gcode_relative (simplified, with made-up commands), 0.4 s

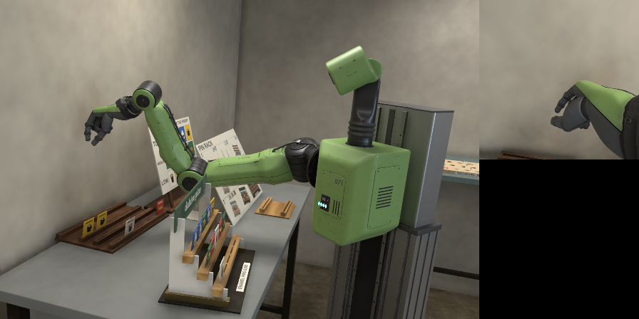R 552 -551 293, 31 -21 -93, 37 -88 31, 0, tips 20 41 124, 21 68 125, 5 35 76, -9 33 67. Base. Camera 887 679 552, -56 -80 -23, -83 56 7

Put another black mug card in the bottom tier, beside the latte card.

G91 G1 X13.6 Y16.8 Z-77.1 A-2.2 B4.9 C3.4 S0.0
M100 (base) -0.4 0.0 0.0
